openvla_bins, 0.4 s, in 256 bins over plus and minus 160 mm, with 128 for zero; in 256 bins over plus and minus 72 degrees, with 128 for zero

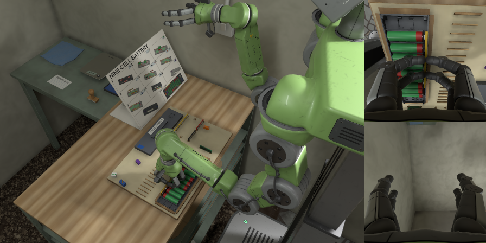R -16 -403 1123, -84 -26 48, -52 64 -56, 126, tips 18 -74 147, 18 74 147, -18 74 147, -18 -74 147. L -48 235 1234, 0 66 75, -85 -39 35, 0, tips 18 8 130, 18 -7 130, -18 -7 131, -18 8 131. Base. Camera 1120, 0 -67 -75

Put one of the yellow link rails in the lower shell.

128 128 128 128 128 128 255 128 128 128 128 128 128 128 128 128 128 128 128 128 128 129 128 128 128 0 128 128 128 128 128 128 128 128 128 128 128 128 128 128 128
